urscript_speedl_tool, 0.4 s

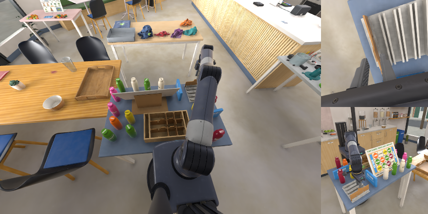R 319 634 724, 0 100 0, 13 0 -99, 24. Base. Head -6 57. Camera 1602, 0 84 54, 100 0 0

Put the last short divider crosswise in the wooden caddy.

speedl(in_tool([-0.007, 0.003, 0.077, 0.00, 0.00, 0.00]), a=5)
rq_move(199)
set_base([0.000, 0.000, 0.000])
set_head([0.00, 0.00])
